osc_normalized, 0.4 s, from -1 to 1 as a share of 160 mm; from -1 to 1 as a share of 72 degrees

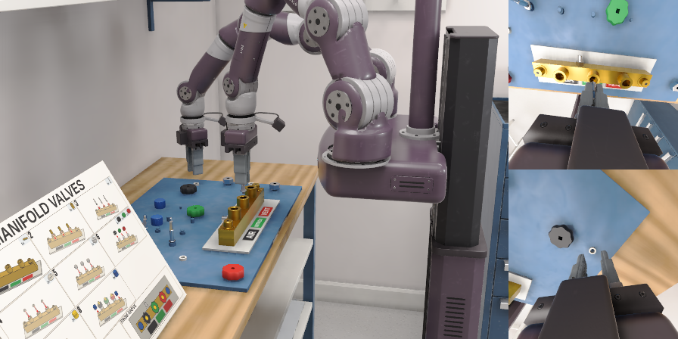R 553 -263 60, 0 0 -100, 67 -75 0, 29. L 342 -2 129, 0 0 -100, -8 -100 0, 7. Base. Camera -32 1356 590, 23 -93 -30, -97 -24 -2

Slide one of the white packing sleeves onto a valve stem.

[-0.007, 0.009, -0.130, 0.000, 0.000, 0.000, 0.38, -0.001, 0.001, -0.079, 0.000, 0.000, 0.000, 0.99, 0.000, 0.000, 0.000]
